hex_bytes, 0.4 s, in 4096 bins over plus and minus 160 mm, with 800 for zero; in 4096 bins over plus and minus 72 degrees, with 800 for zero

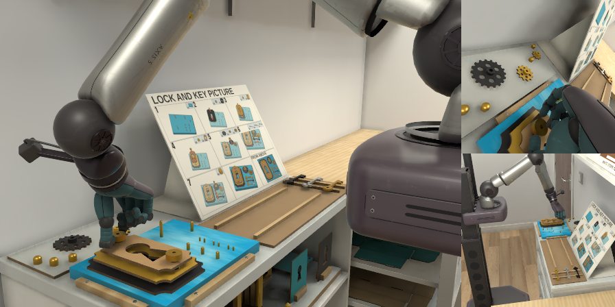R -185 299 678, 0 100 0, 18 0 98, 18, tips 17 24 106, 17 70 108, 6 44 74, -10 40 66, -21 39 60. Base. Camera 346, 0 22 98, 100 0 0

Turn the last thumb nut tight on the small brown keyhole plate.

82680B8007FD7FD24BCFB800800800800800800800800800800800800800800800800800800
